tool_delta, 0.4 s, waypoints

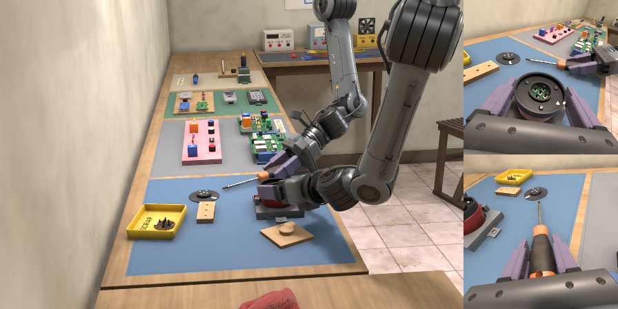R 88 525 1342, -78 46 -44, -49 0 87, 39. L 87 487 1152, -48 31 82, 86 0 51, 81. Base. Camera 544, -1 33 94, 100 4 0

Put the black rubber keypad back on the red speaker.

R517499493500500500501 L500500499500500500491
